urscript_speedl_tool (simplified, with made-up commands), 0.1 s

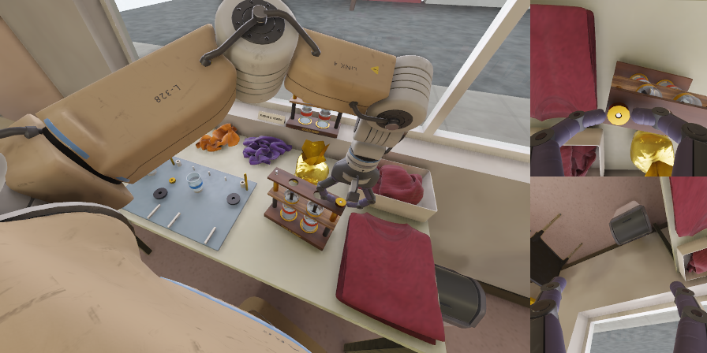R 602 256 20, 31 91 26, -63 0 77, 126, tips 0 -74 146, 0 74 147. L 190 430 292, 0 100 0, -94 0 33, 28, tips 0 22 129, 0 -22 131. Base. Head 36 48. Camera 626, 0 74 67, 100 0 0

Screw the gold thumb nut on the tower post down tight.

right: speedl(in_tool([0.000, 0.000, 0.000, 0.00, 0.00, 0.00]), a=5)
right: rq_move(0)
right: set_thumb([0.000, 0.000, 0.000])
right: set_index([0.000, 0.000, 0.000])
left: speedl(in_tool([0.000, 0.000, 0.000, -0.03, 0.00, -2.06]), a=5)
left: rq_move(199)
left: set_thumb([0.000, 0.000, 0.000])
left: set_index([0.000, 0.000, 0.000])
set_base([0.000, 0.000, 0.00])
set_head([0.00, 0.00])
